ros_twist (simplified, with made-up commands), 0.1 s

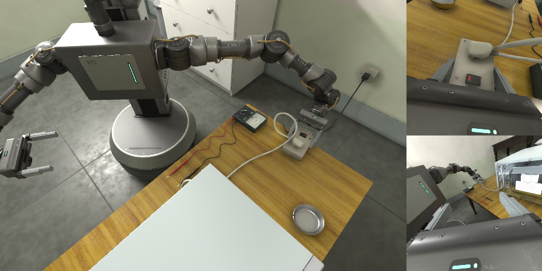R 489 -104 269, -26 96 -8, 96 26 -7, 110. L 300 757 34, 67 -51 -54, -61 -80 0, 84. Camera 821 406 801, -58 -6 -81, -3 100 -6

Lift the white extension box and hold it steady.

right_twist: {linear: {x: 0.000, y: 0.000, z: 0.000}, angular: {x: 0.00, y: 0.00, z: 0.00}}
right_gripper: {position: 0.110}
left_twist: {linear: {x: 0.000, y: 0.000, z: 0.000}, angular: {x: 0.00, y: 0.00, z: 0.00}}
left_gripper: {position: 0.074}
